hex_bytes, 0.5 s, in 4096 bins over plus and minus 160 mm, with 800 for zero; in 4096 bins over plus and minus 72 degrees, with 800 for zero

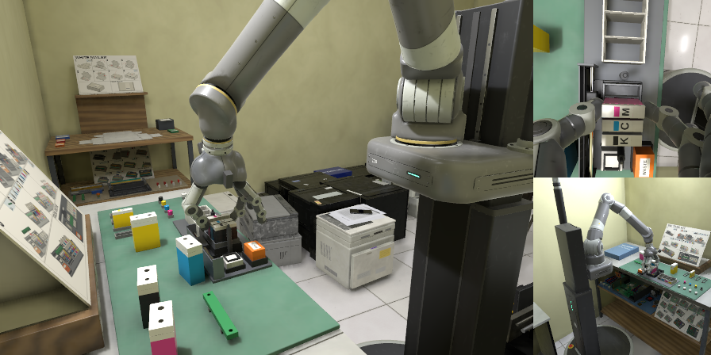R -117 311 749, -9 96 26, 89 -3 45, 42, tips 0 -33 175, 30 95 176, 0 33 178, -30 95 176. Camera 394, -1 28 96, 100 3 0

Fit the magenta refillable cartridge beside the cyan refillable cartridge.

7D87F8892800800800D19800800800800800800800800800800800800
